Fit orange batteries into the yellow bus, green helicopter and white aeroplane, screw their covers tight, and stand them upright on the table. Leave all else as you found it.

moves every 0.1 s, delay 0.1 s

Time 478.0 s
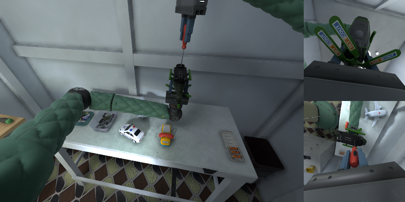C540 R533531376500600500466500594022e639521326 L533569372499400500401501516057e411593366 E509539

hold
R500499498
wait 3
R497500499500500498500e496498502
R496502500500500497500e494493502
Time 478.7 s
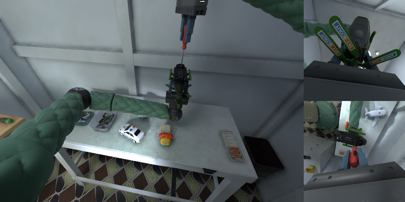C540 R533531376500600500466500594022e639520326 L533569372499400500401501516057e411594366 E509539

R495502500500500497500e494491501
R496502500499500497500e494491501
hold
R499499499
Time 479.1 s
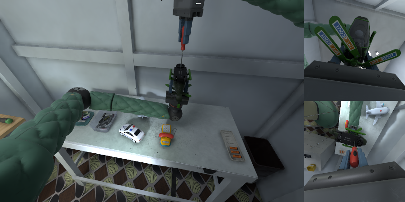C540 R532532377505600499466503594022e637515325 L533568372499400500401501516057e411593366 E509539

hold
hold
hold
hold
R498499498500497499500e497499502
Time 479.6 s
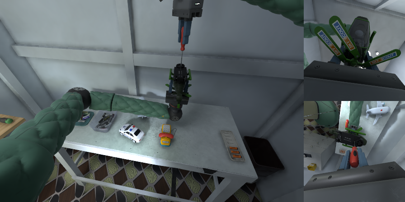C540 R532533377505600499466503594022e637515325 L533568372499400500401501516057e411593366 E509539

R497501499500494499500e497494500
R498504499500493500500e499496499
R500506498500490500500e501502500
R500504498499473500500e500510504
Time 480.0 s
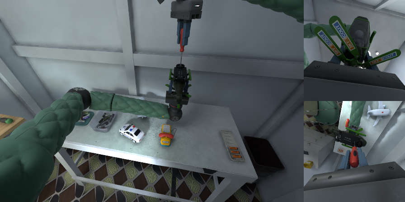C540 R532534377506600499456503590022e638512323 L533569372500400500401500516057e411594366 E509539

R501503498497455500500e498519509
R501502499496447500500
R500501499496445501500
R500501498497444500500e496522510
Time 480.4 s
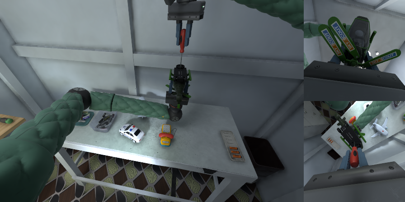C540 R532535376505600499407505537022e637519326 L533569372499400500401501516057e411594366 E509539

R500501498497445500500
R501501498497444501500
R501501499496445501500e497521508
R501501499496443500500
